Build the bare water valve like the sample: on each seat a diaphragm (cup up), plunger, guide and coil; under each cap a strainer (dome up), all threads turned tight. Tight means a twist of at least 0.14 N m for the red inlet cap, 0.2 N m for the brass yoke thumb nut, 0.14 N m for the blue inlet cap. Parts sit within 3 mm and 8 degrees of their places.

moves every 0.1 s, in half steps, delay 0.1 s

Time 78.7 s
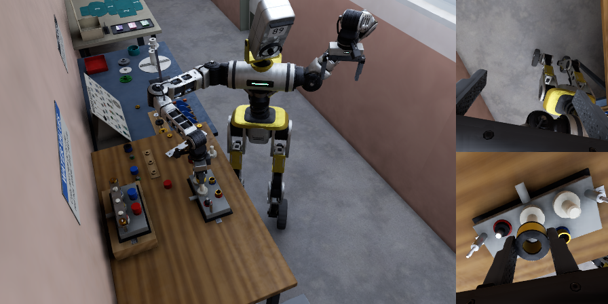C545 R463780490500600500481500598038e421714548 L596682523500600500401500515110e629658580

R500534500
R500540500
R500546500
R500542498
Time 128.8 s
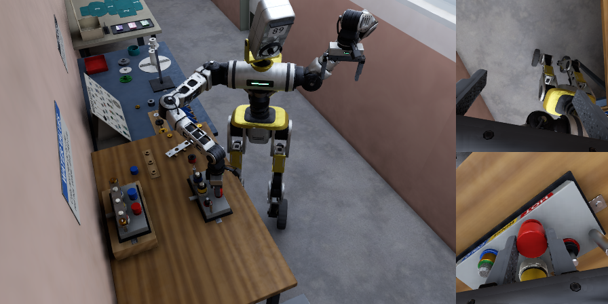C545 R480794486500600500495500400035e433720537 L596682523500600500401500515110e629658580

R500498502500498500510
R500498502500498500509
hold
hold
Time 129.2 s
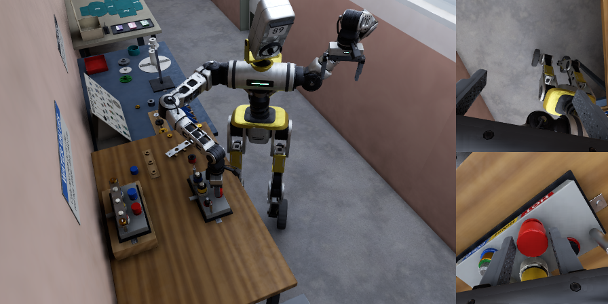C545 R480794486500600500495500400044e433719537 L596682523500600500401500515110e629658580

R500500498500498500500
R500500498500464500500
R500500500500420500500
R500500500500398500500e500496498
R500500500500394500500
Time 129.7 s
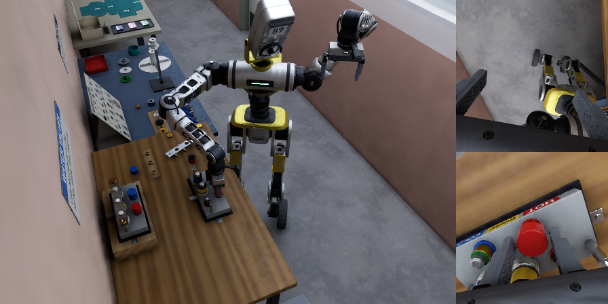C545 R480794486500600500534500406044e433719537 L596682523500600500401500515110e629658580

R502500500500394500500
R500502500500394500500
R500500500500394500500
R500500500500394500500
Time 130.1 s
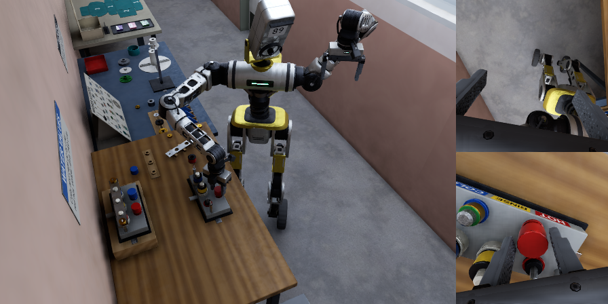C545 R480794486500600500595500470044e433720537 L596682523500600500401500515110e629658580

R500500500500394500500
R500500500500394500500e500496500
R498500500500394500500
R500500500500394500500
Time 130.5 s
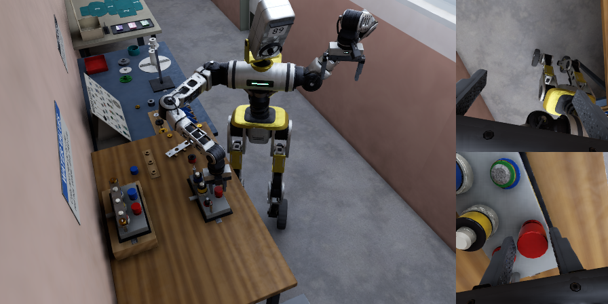C545 R480794486500600500587500549044e433720537 L596682523500600500401500515110e629658580

R500500500500394500500
R500500500500394500500
R500500500500394500500
R500500500500394500500
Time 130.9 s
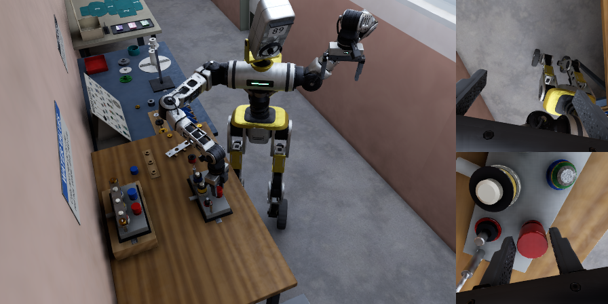C545 R480794486500600500534500594044e433721537 L596682523500600500401500515110e629658580

R500500500500392500500e500496500
R500500500500392500500
R500500500500394500500
R500500500500394500500
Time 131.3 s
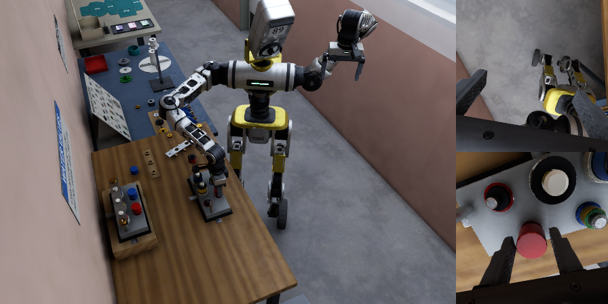C545 R480794486500600500454500589044e433720537 L596682523500600500401500515110e629658580

R500500500500394500500
R500500500500398500500
R500500500500430500500
R500500500500472500500
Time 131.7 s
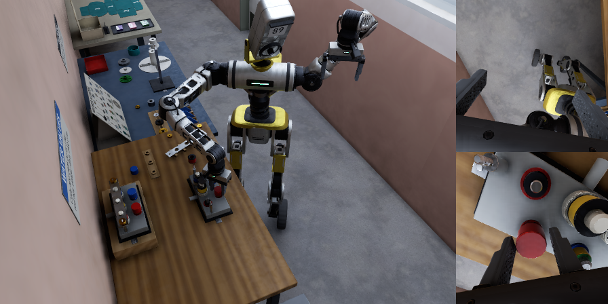C545 R480794486500600500404500529044e433721538 L596682523500600500401500515110e629658580

hold
R500500500500502500484
hold
hold
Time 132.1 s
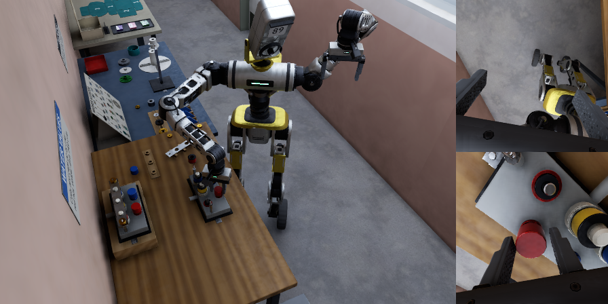C545 R480794486500600500404500527035e433721537 L596682523500600500401500515110e629658580

R498500502500500500500
R498500502500502500500
R498500502500534500500e503494496
R498500502500576500500
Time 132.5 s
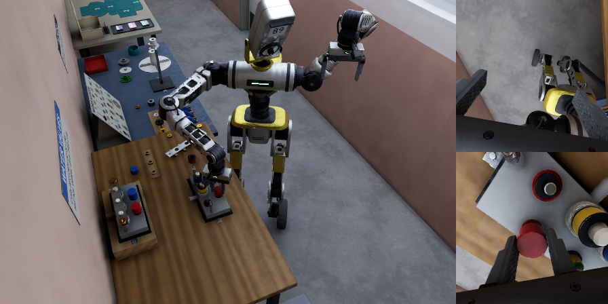C545 R480794486500600500407500537035e433720537 L596682523500600500401500515110e629658580

R498500502500598500500
R498500502500602500500
R498500502500602500500
R498500502500604500500
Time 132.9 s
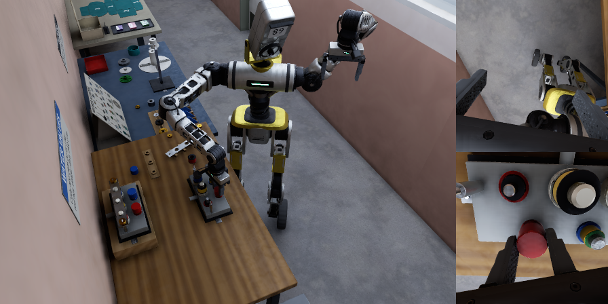C545 R480794486500600500458500591035e433721537 L596682523500600500401500515110e629658580

R498500502500604500500e500496500
R498500502500602500500
R498500502500602500500
R498500502500604500500
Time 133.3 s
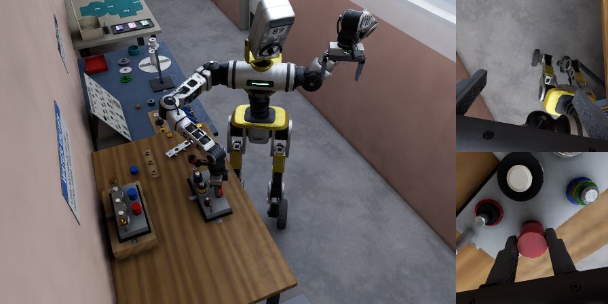C545 R480794486500600500533500594035e433720537 L596682523500600500401500515110e629658580

R498500502500604500500
R498500502500602500500e498494502
R498500502500602500500
R498500502500602500500
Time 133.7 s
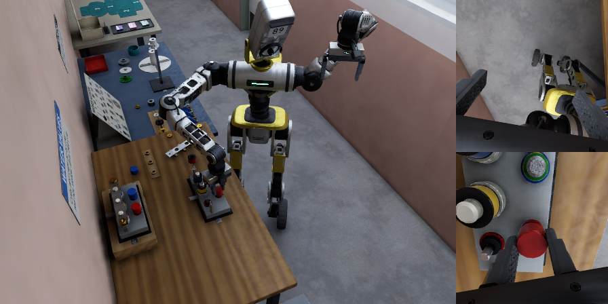C545 R480794486500600500594500535035e433720537 L596682523500600500401500515110e629658580

R498500502500604500500
R498500502500604500500
R498500502500602500500
R498500502500602500500e498494502
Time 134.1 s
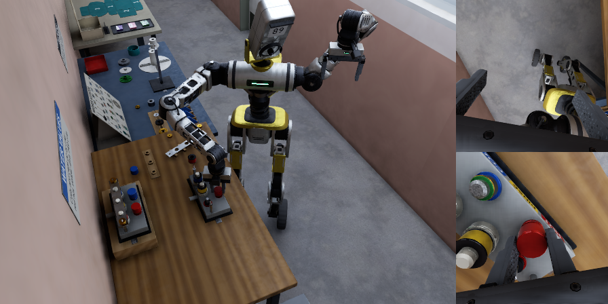C545 R480794486500600500595500469035e433720537 L596682523500600500401500515110e629658580

R498500502500604500500
R498500502500606500500
R498500502500606500500
R496500499500604500500
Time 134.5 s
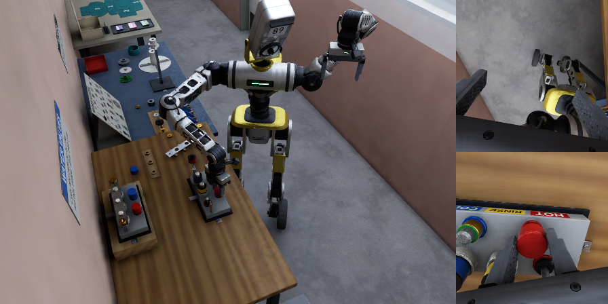C545 R481794486500600500547500412036e433720537 L596682523500600500401500515110e629658580

R496500501500572500500
R498500502500532500500
hold
hold
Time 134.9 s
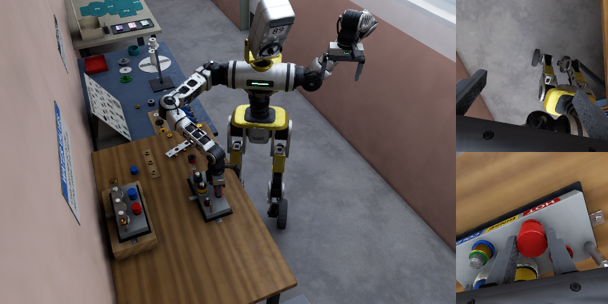C545 R480794486500600500517500402035e433720537 L596682523500600500401500515110e629658580

R500500502500502500510
R500500502500502500509
hold
hold
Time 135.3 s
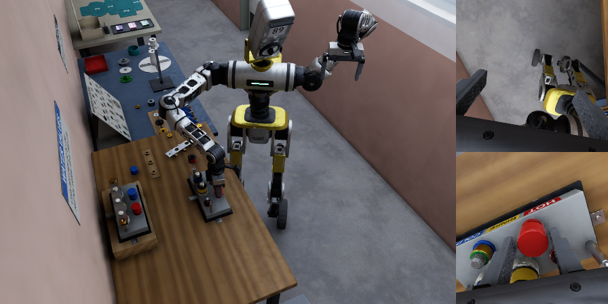C545 R480794486500600500517500401044e433720537 L596682523500600500401500515110e629658580

R500498498
R500480500
R500456500500498500500e498474502
R494434503500486500500e488462511
R481420509500470500514e479458519
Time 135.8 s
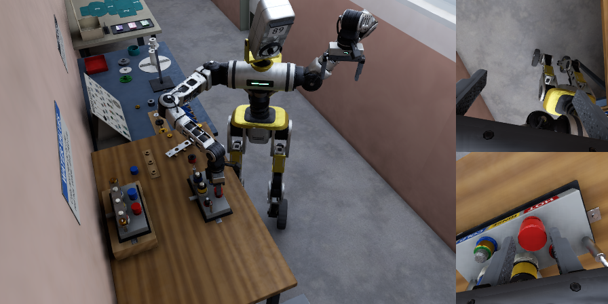C545 R480785486500600499521499402044e432715538 L596682523500600500401500515110e629658580

R453440522502454500500
R423472534502438500500
R407496542500424500500
R403504541500412500500
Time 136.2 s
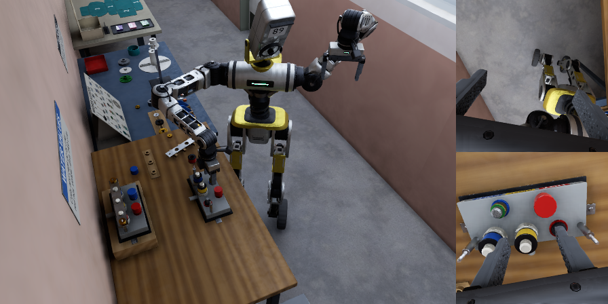C545 R467777492500600500555500417058e420712549 L596682523500600500401500515110e629658580

R405510541500406500500
R407512542500406500500
R407514542500406500500
R405516541500404502500e466508568
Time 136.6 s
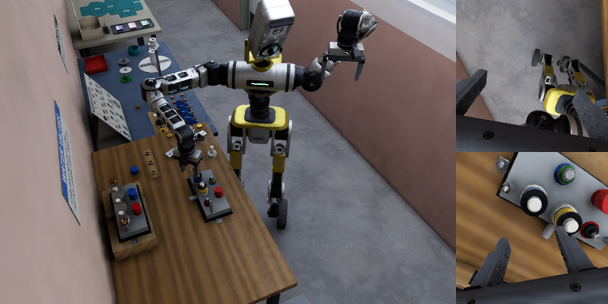C545 R446779501501600500596499473058e409715566 L596682523500600500401500515110e629658580

R405518541500404502500e472502567
R407518542500404500500
R407518542500404500500
R407520542500404502500
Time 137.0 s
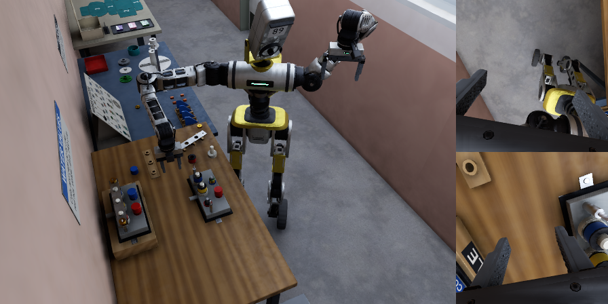C545 R425783511501600500590500544058e404717581 L596682523500600500401500515110e629658580

R408520540500404502500
R408522540500404502500
R407524542500404500500
R407526542502404500500
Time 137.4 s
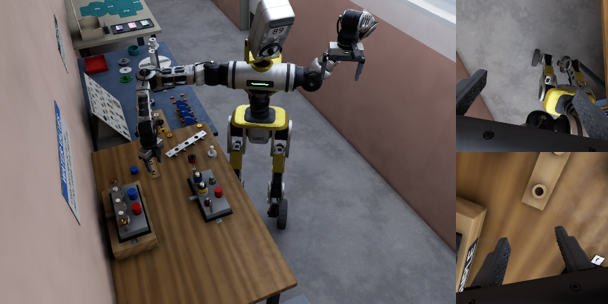C545 R402788521501600500529500596058e402719592 L596682523500600500401500515110e629658580

R410528540500414502500
R412530538500428502500
R429532532500446502500
R450532523500466500500
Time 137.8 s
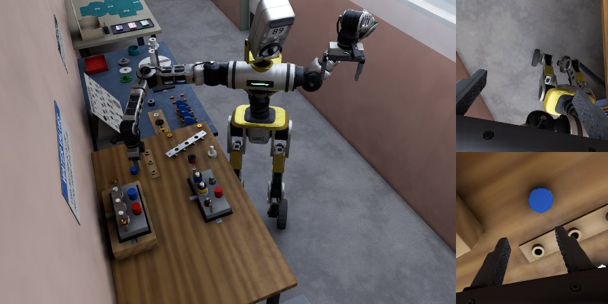C545 R385794529500600500479500598058e402721597 L596682523500600500401500515110e629658580

R472520512500484500500
hold
R500500500
hold
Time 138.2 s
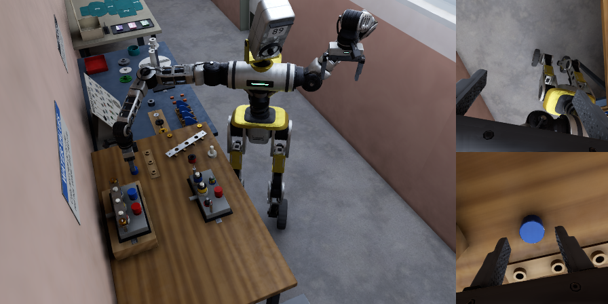C545 R380798531500600500468500595058e402721597 L596682523500600500401500515110e629658580

hold
hold
hold
R502500498
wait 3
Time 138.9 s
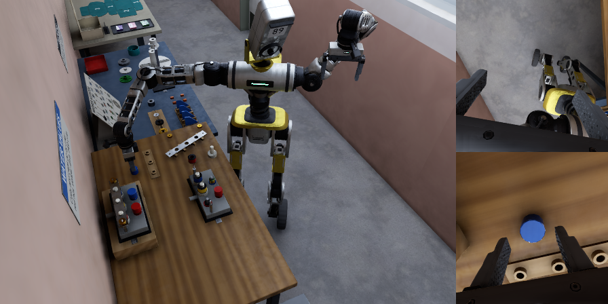C545 R380798531500600500468500595058e402721596 L596682523500600500401500515110e629658580

R500520502
R500540502
R500544500
R500536500e500502486
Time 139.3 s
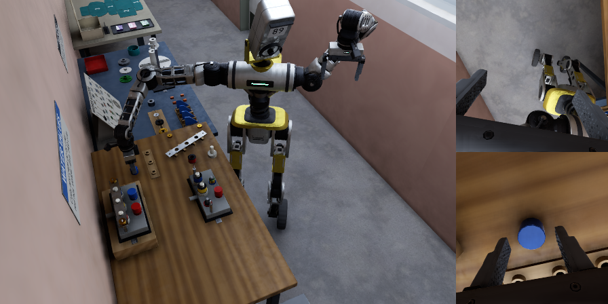C545 R380806531500600500468500595058e402722594 L596682523500600500401500515110e629658580

R500520500e499496490
hold
hold
R500500500500498500471
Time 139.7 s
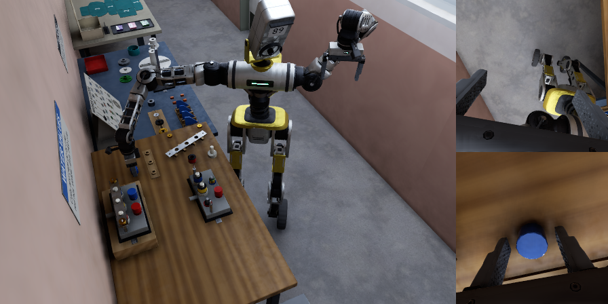C545 R380807531500600500468500595058e402722593 L596682523500600500401500515110e629658580

hold
hold
hold
hold
R500500500500500500493
R500500500500500500504
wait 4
R515482496
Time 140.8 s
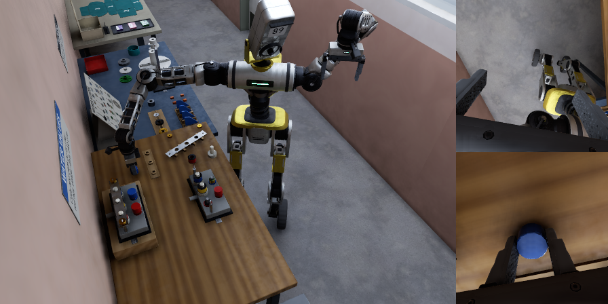C545 R380807531500600500468500595035e402722593 L596682523500600500401500515110e629658580

R531462492502496500500
R559454484502482502500
R582452477500468500500
R592452475500456500500
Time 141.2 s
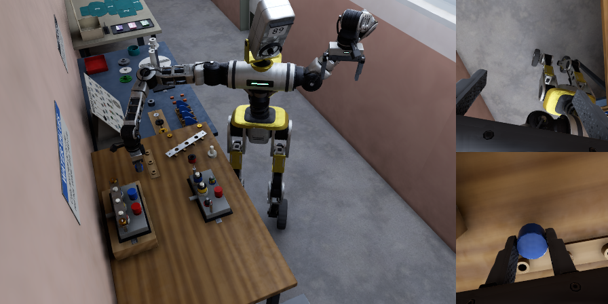C545 R393798528499600500455500589035e402720596 L596682523500600500401500515110e629658580

R592454475500450500500
R594458475500444498500
R597460473502442498500
R597460473502442500500
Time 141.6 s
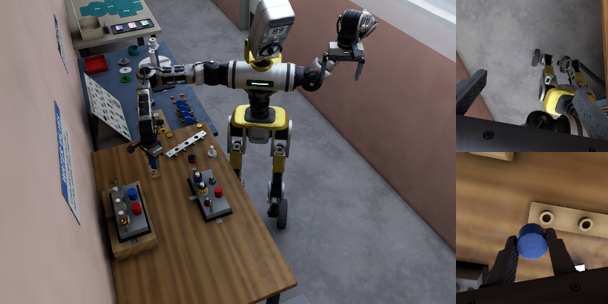C545 R416787521499600500419499559035e402719592 L596682523500600500401500515110e629658580

R597462473500442498500e508486455
R597464473500442498500e509482449
R597466473500440500500e512484443
R599468473500440500500e517482438
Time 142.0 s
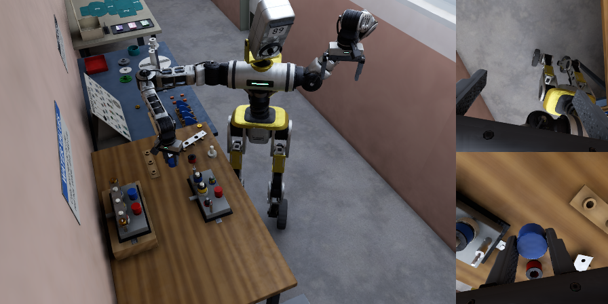C545 R435780516499600500403499522035e404716580 L596682523500600500401500515110e629658580

R601472474500442498500
R601478472500442498500
R601484472500442500500
R601496472500448500500
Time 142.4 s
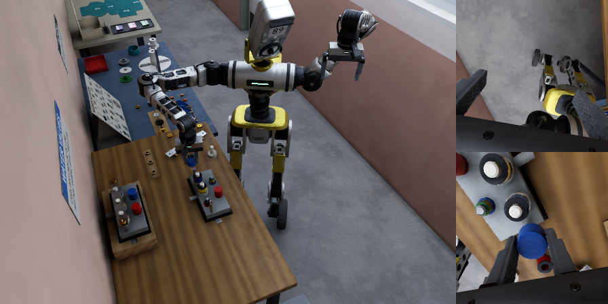C545 R458774510499600500403499477035e411712563 L596682523500600500401500515110e629658580

R594512475500454498500
R567530481500468498500e538502447
R536540489500482500500e525508467
R513528496498492500500
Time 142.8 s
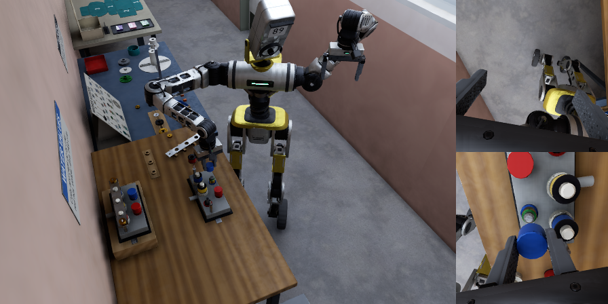C545 R473780505499600501412500453035e419713551 L596682523500600500401500515110e629658580

hold
R500500500
hold
R500502500
R498516498
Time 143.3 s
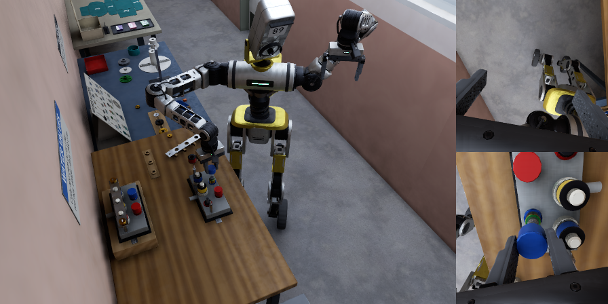C545 R474781505500600500412500452035e419714551 L596682523500600500401500515110e629658580

R498530498
R498540498
R500544500
R500536500
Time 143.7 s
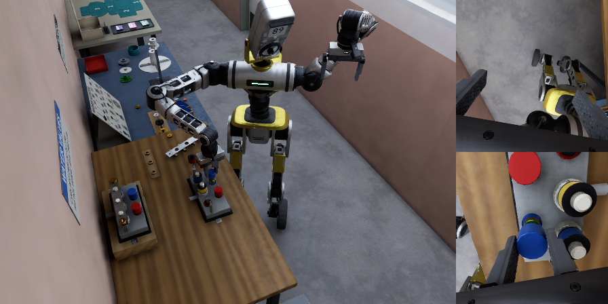C545 R473790505500600500412500452035e420718550 L596682523500600500401500515110e629658580

R500524500500508500500
R500512500500546500500
R500504500500586500500
R500502500500606500500e500498498
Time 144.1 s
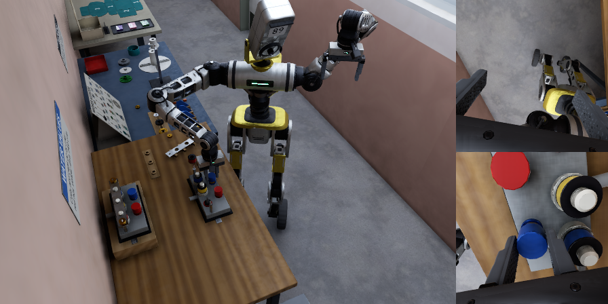C545 R473793505500600500401500484035e420720550 L596682523500600500401500515110e629658580

R500502500500608500500
R500500500500608500500
R500500500500610500500
R500500500500610500500
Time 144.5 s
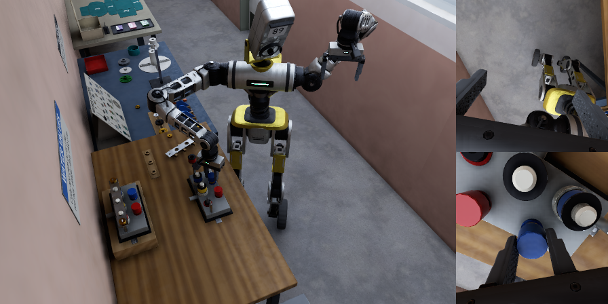C545 R473793505500600500422500563035e420720549 L596682523500600500401500515110e629658580

R500500500500608500500
R500500500500608500500e500500500
R500500500500608500500
R500500500500608500500
